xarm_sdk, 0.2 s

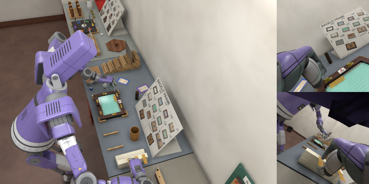R 372 -353 68, 0 53 -85, 1 85 53, 15, tips 15 26 125, 15 68 125, 6 44 74, -10 40 66. L 424 225 86, 39 -26 -88, -89 15 -43, 0, tips 21 -44 80, 17 -47 124, 6 -43 74, -10 -41 66. Base. Camera 146 -971 1388, 25 63 -73, 95 -32 4
right.set_servo_cartesian([372.3, -352.6, 67.9, 147.9, -0.2, 179.4])
right.set_gripper_position(135)
right.move_thumb(14.8, 25.6, 124.7)
right.move_index(15.2, 68.2, 125.3)
right.move_middle(6.1, 43.6, 74.3)
right.move_ring(-9.8, 40.0, 65.7)
left.set_servo_cartesian([423.7, 224.9, 85.8, -153.9, -10.1, -104.5])
left.set_gripper_position(0)
left.move_thumb(21.4, -44.2, 80.2)
left.move_index(17.3, -47.2, 124.3)
left.move_middle(6.0, -43.4, 74.4)
left.move_ring(-9.9, -40.5, 66.4)
base.move(0.0, 0.0, 0.0)

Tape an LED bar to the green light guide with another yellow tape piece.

right.set_servo_cartesian([372.3, -353.8, 71.5, 147.9, -0.2, 179.4])
right.set_gripper_position(62)
right.move_thumb(14.8, 31.8, 124.7)
right.move_index(15.2, 63.2, 125.3)
right.move_middle(6.1, 43.5, 73.8)
right.move_ring(-9.9, 40.3, 65.6)
left.move_thumb(21.4, -44.3, 80.2)
left.move_index(17.0, -47.7, 124.7)
left.move_middle(6.1, -43.0, 74.5)
left.move_ring(-10.0, -40.6, 66.1)
